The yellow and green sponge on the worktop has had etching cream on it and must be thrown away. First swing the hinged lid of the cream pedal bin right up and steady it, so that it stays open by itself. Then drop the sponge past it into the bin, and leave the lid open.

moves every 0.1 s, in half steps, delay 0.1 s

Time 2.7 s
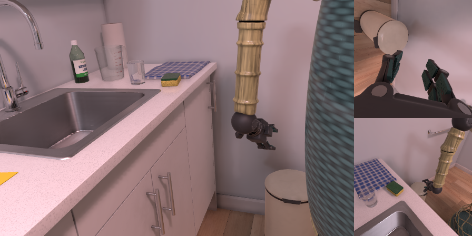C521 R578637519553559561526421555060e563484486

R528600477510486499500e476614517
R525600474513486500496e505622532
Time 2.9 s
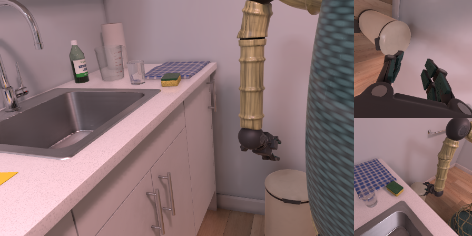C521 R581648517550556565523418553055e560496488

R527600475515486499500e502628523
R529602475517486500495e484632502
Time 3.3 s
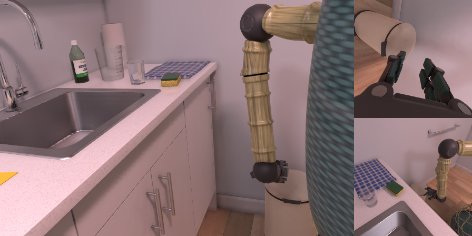C521 R587671511543547577517412544046e559526491

R527598474521488499500e517644494
R527594475521488499500e504636475
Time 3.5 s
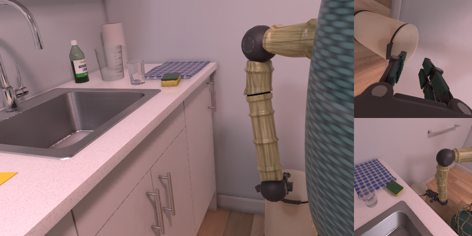C521 R590679509541542581516410540042e561534491

R520580478518490498500e499620466
R517566483514492497495e502598470
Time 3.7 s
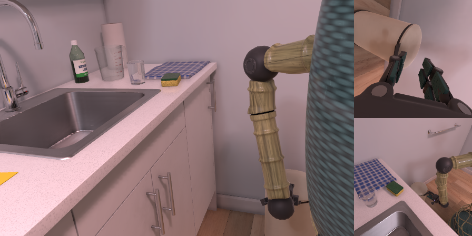C521 R593691506537534586513406532042e561556487

R517560488512494498500e505584471
R517558488511494496500e508582469
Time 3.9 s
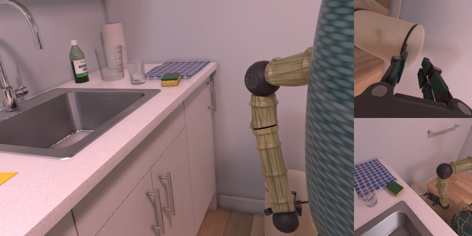C521 R595698504536530588511405528037e562565484

R511542490509494497500
R505516496
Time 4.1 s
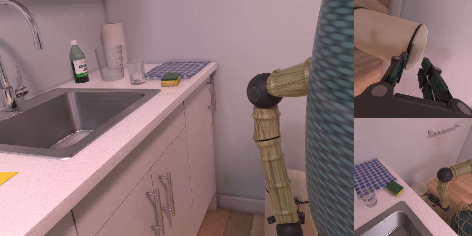C521 R596703503535527590509404525037e562570482

hold
hold
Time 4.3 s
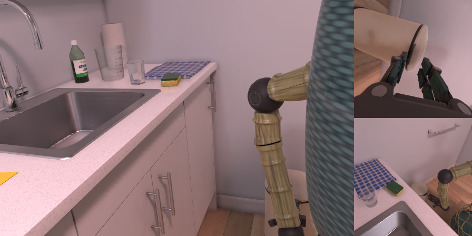C521 R596703503534525591509403524037e563573480

R501502504
R507508521
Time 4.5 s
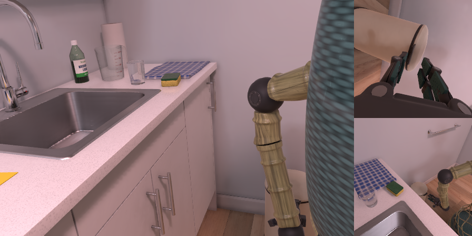C521 R596704503534526591509403524037e563573480

R514512540
R517514547
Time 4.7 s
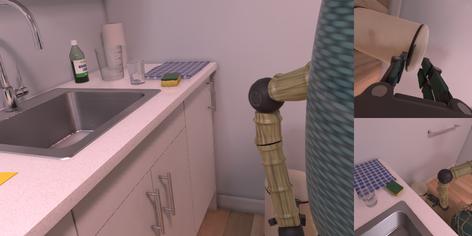C521 R597705506534526591509403524037e563573481

R516512545500502500500
R517510541
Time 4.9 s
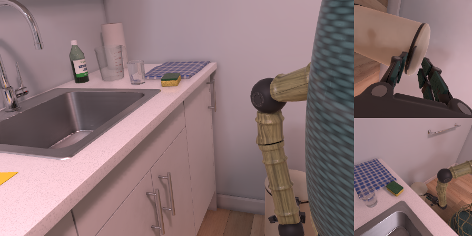C521 R600707513534525590509403524037e566574482

R515508537
R509500526
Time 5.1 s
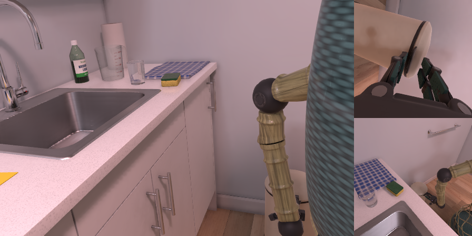C521 R601708517535526590509403524037e568575483

R504488518e509484514
R503476509496500501500
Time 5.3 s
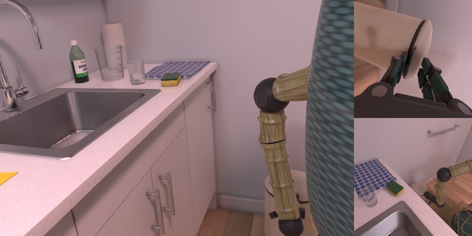C521 R602707519535526590509403524037e568575484

R504466505492500503495
R502454506491500503500
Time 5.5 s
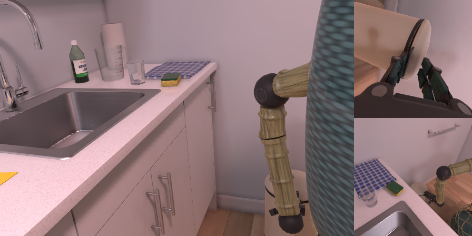C521 R602704519534528590510404526037e569572486

R503440509489500504493
R505424515487500505500
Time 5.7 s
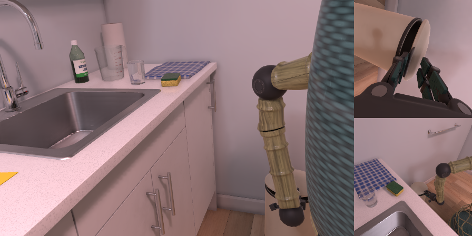C521 R602699520534532589511405530030e568565488

R510414522485500505496e508382540
R511410530481500507500e518376540
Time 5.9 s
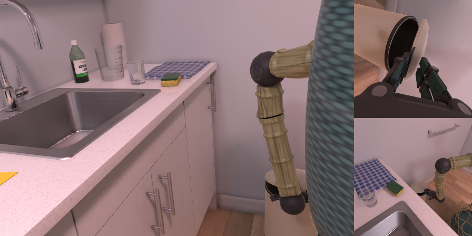C521 R603690522533537587513407535025e567555491

R513412538481502507500e525374536
R519416546483502506500
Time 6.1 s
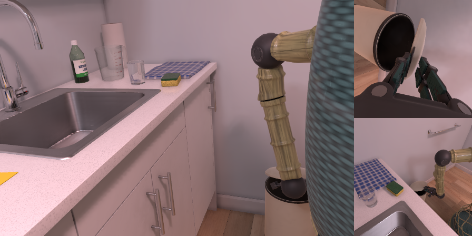C521 R604680525532544584516410542024e569541496

R521420552481500507500
R523424558481500507500
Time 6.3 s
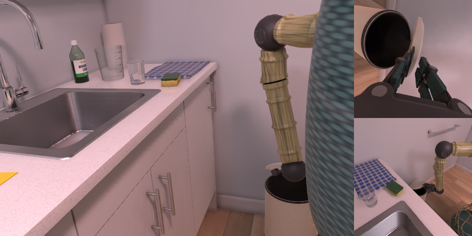C521 R607669532530553580519415549024e575521501

R523430564483500506497
R527436569483500506500
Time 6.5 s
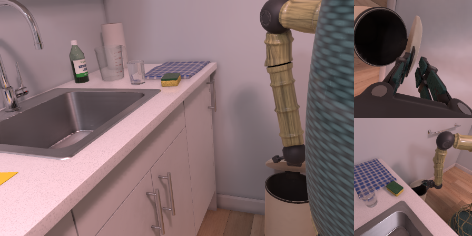C521 R609662539529558576520419555023e580509503

R528440573481502507500
R529448577481502507500
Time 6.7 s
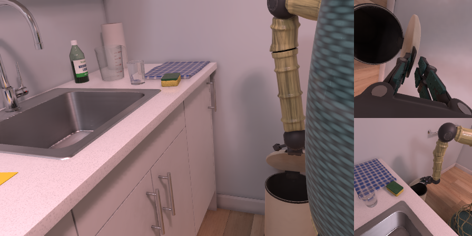C521 R613655547528564571523424560021e587498504

R531456580482500509500
R532464584482500509500
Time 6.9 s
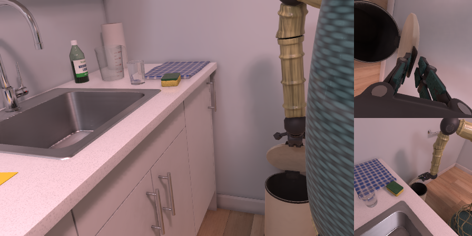C521 R616650556525570567525429565021e595490505

R532472584481500507500e546462503
R529480577483500506500e530478502
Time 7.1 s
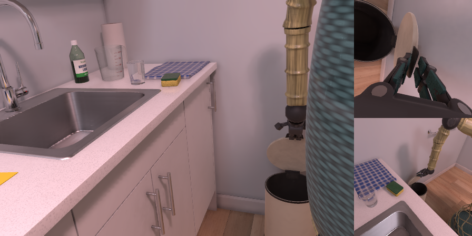C521 R618647563524574563527433569020e598488505

R526486567487500505500
R523490558489500504500
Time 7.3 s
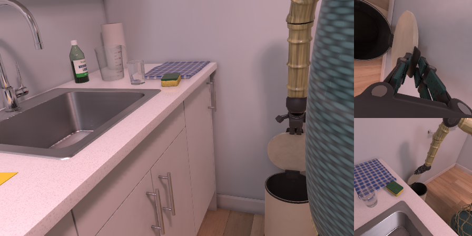C521 R622645572522579557528439574020e603484506

R519494548491500503500
R515498541492500503500
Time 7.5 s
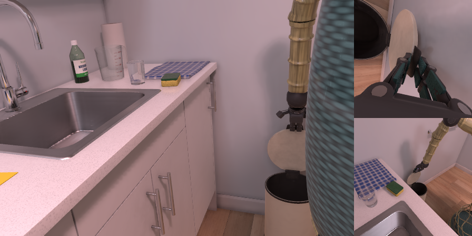C521 R624644577521581555529441576020e604484506

R512500534494500502500
R510498528494500502500
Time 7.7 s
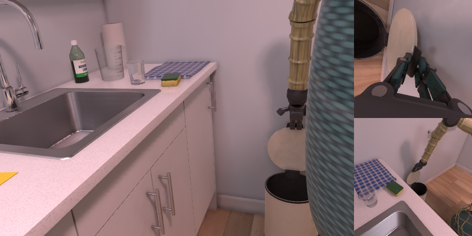C521 R626645581520583552529444577021e605485506

R507498521496500501500
R504498511498500501500
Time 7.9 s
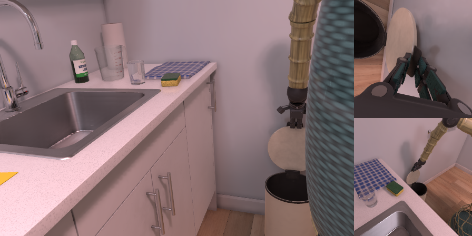C521 R627644585519584550530446579021e605487507

hold
hold
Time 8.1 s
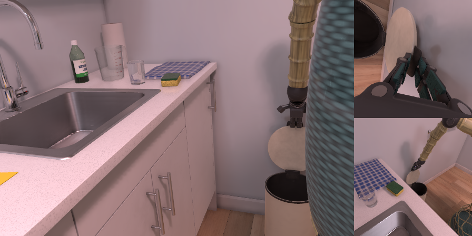C521 R627644585519584550530446579021e605487507

hold
R495478487
R488454472
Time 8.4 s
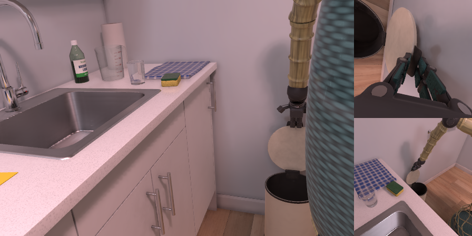C521 R627644585519584550530446579021e605487507

R475430464506502500500
R464420464515504501506
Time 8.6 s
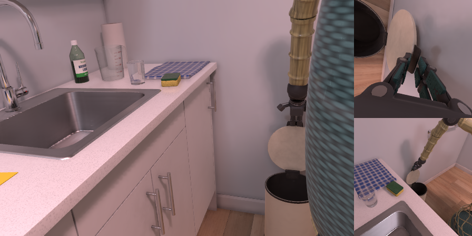C521 R626640582519584550530446579021e605481505

R455422469517514505500e475432464
R450428478516524509511e449444459
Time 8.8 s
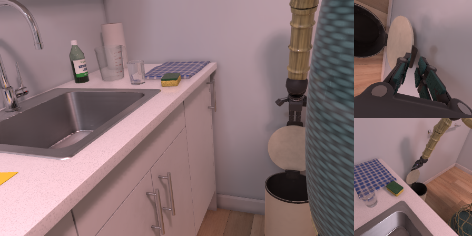C521 R622631578519581555531442575021e605472502

R438424482519528512500e448444455
R433420479522528514506e454444453
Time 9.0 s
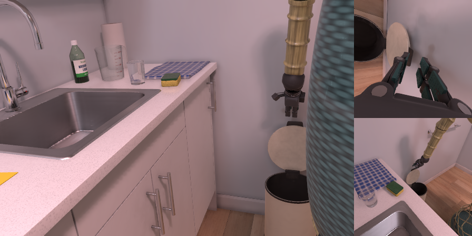C521 R617623576521579558540439568032e600466497

R435416478522526515500e457442450
R435418478519526517506e460442446
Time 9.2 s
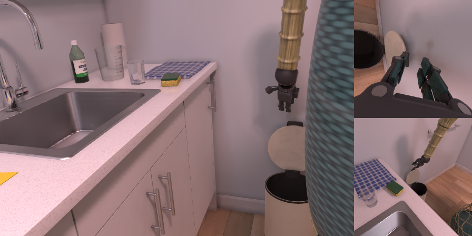C521 R608611573524574563552436556038e593456489

R433416479517524517500
R433416477514522516506
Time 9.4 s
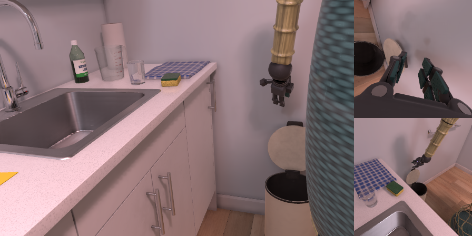C521 R600602570526571566562436546043e590449483

R433418479510522518500
R431420478507522519507
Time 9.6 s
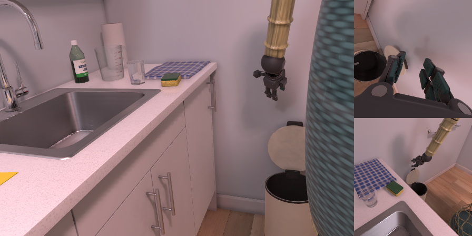C521 R595595568526570567567437539049e588446480

R427422479504520522500
R423426481502520523507
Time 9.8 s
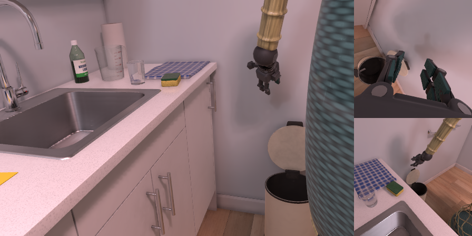C521 R587586566527570567575441531056e584440473

R419432482497520522500
R415436481493520524507e534458475
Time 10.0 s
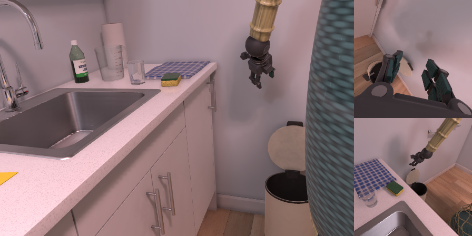C521 R577576563525572565584450523063e582432463

R411442483490520525500e564466501
R409446483488518526506e571476515
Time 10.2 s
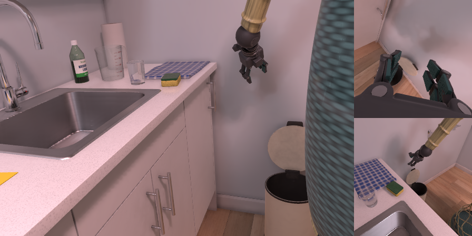C521 R567569561524576561589458517069e588428463

R405452485485518522500e566490523
R401456484481516519504e553504530
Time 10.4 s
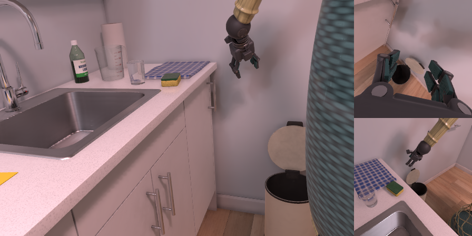C521 R557563559520581555594468513075e595426465

R399462485481512517500e540514535
R399466485480510516504e526522537
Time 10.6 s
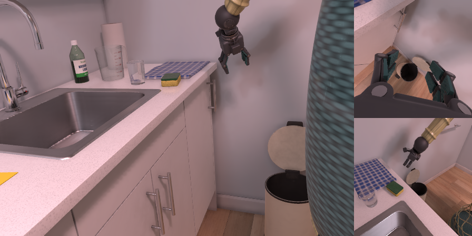C521 R545558556518586548596475509079e599428468

R399470485477512514500e512532540
R395472484476512515505e501540540
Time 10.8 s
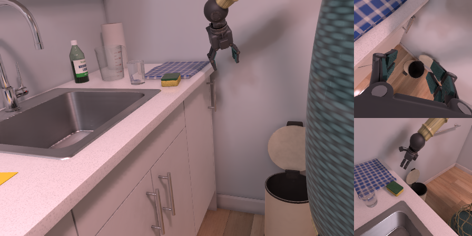C521 R537556555515589543598480508082e600429470

R394478482475512513500e489546542
R396484482473514514505e479554542
